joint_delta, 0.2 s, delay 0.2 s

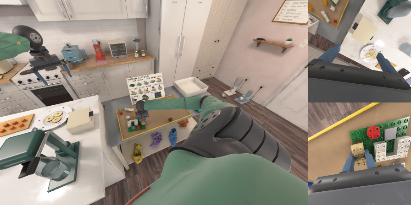R joints 23 59 -48 109 55 -81 72, 614 -398 52, 0 0 -100, 52 86 0, 31. L joints 97 18 -89 76 -84 95 -122, 900 -36 533, 0 0 -100, 0 100 0, 110. Torso joints 864. Camera 125 -63 848, 52 -51 -69, -70 -71 0

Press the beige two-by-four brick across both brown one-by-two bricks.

R496495497490496506496469 L500499500498500500499500
